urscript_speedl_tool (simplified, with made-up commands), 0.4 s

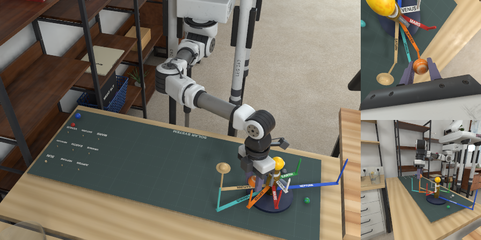R 225 895 717, 4 99 -10, 51 -11 -85, 32. Base. Camera 1086, 0 66 75, 100 0 0

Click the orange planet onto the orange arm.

speedl(in_tool([0.001, 0.000, 0.013, -0.38, 0.00, 0.00]), a=5)
rq_move(204)
set_base([0.000, 0.000, 0.000])
